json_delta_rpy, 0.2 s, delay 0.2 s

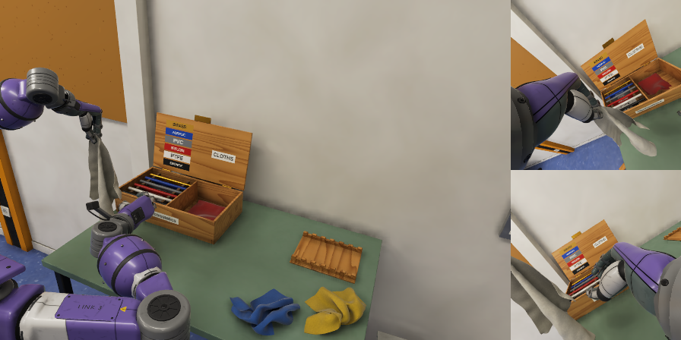R 533 -130 209, 58 74 -33, 81 -55 19, 30, tips 15 25 125, 21 69 126, 4 69 126, -13 70 121. L 568 20 362, 13 1 -99, -99 -8 -13, 0, tips 16 -40 125, 21 -51 126, 4 -47 126, -13 -47 122. Base. Camera -154 -777 787, 83 32 -46, 39 -92 6

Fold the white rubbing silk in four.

{"right": {"position": {"x": 1.8, "y": 13.1, "z": -3.5}, "rotation": {"roll": 1.1, "pitch": -2.5, "yaw": -1.5}}, "left": {"position": {"x": 1.0, "y": -0.8, "z": -0.1}, "rotation": {"roll": -0.1, "pitch": -0.2, "yaw": 4.8}}}
